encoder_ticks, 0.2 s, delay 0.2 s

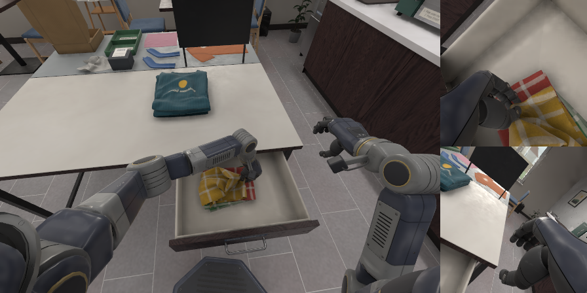R joints 63 24 -45 128 35 -82 -5, 469 -254 1021, 40 7 -91, 90 15 40, 52, tips 15 13 124, 21 80 126, 4 80 125, -13 81 122, -27 83 109. L joints -6 54 -71 48 57 -67 -27, 484 -60 733, -9 40 -91, -21 89 41, 0, tips 16 -44 123, 21 -58 125, 4 -56 124, -12 -52 122, -27 -54 109. Torso joints 576. Base. Head 5 52. Camera 108 5 1431, 61 5 -79, 9 -100 0
2770,2319,1540,3510,2447,1117,1991,52,15,13,124,21,80,126,4,80,125,-13,81,122,-27,83,109,1984,2661,1246,2599,2694,1282,1740,0,16,-44,123,21,-58,125,4,-56,124,-12,-52,122,-27,-54,109,576,0,0,2048,2105,2639

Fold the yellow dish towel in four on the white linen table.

2770,2319,1540,3510,2447,1117,1991,52,15,13,124,21,81,126,4,81,125,-13,81,122,-27,84,109,1929,2674,1262,2540,2704,1301,1736,0,18,-59,116,20,-46,121,4,-52,123,-12,-52,122,-27,-54,109,576,0,0,2048,2104,2639
